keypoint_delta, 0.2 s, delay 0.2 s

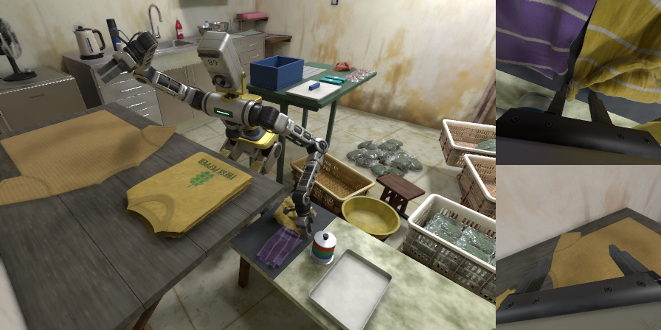R -544 252 978, -75 46 -48, -54 -1 84, 110. L 276 981 845, 25 96 -15, 52 0 86, 38. Base. Camera 1003, -1 56 83, 100 2 0

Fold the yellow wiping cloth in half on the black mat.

R500500500 L514472519497501505490501499 B500500500
